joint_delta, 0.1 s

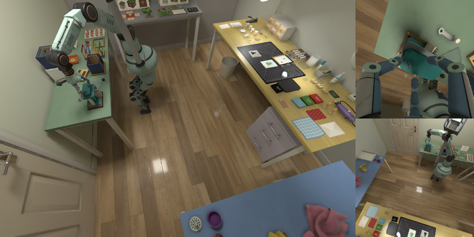R joints -62 36 70 -11 71 150, 287 512 998, 2 -5 -100, 9 -100 5, 61, tips 0 -38 147, 34 19 147, -34 19 147. Torso joints 237. Base. Camera -240 1318 1760, -10 -50 -86, -98 18 1

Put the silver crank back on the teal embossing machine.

R533498483508507461479t500512500i489494500m511494500 B500500500
